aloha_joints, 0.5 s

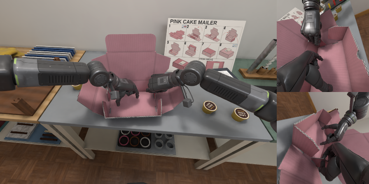R joints 78 46 -73 101 80 -49 -45, 562 -108 810, 45 0 -89, 4 100 2, 0, tips 17 37 106, 19 51 108, 7 45 62, -10 43 56, -22 41 51. L joints 110 27 -118 94 98 -30 1, 533 19 790, 0 0 -100, -46 89 0, 62, tips 15 8 122, 17 -93 127, 6 -44 74, -9 -40 66, -21 -39 59. Torso joints 184. Base. Head -3 39. Camera 159 -5 1264, 66 -4 -75, -5 -100 1
[1.922, 0.477, -2.057, 1.644, 1.719, -0.522, 0.009, 0.64, 0.015, 0.008, 0.122, 0.017, -0.093, 0.127, 0.006, -0.044, 0.074, -0.009, -0.040, 0.066, -0.021, -0.039, 0.059, 1.368, 0.795, -1.282, 1.770, 1.393, -0.848, -0.778, 0.00, 0.017, 0.037, 0.106, 0.019, 0.051, 0.108, 0.007, 0.045, 0.062, -0.010, 0.043, 0.056, -0.022, 0.041, 0.051, 0.184, 0.000, 0.000, 0.000, -0.051, 0.679]

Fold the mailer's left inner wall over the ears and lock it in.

[2.138, 0.566, -2.055, 1.774, 1.747, -0.592, 0.216, 0.75, 0.015, 0.012, 0.123, 0.016, -0.105, 0.124, 0.006, -0.044, 0.074, -0.010, -0.040, 0.066, -0.021, -0.039, 0.060, 1.362, 0.792, -1.287, 1.765, 1.389, -0.844, -0.782, 0.00, 0.021, 0.059, 0.092, 0.024, 0.030, 0.090, 0.007, 0.045, 0.062, -0.011, 0.043, 0.056, -0.021, 0.041, 0.051, 0.184, 0.000, 0.000, 0.000, -0.052, 0.679]
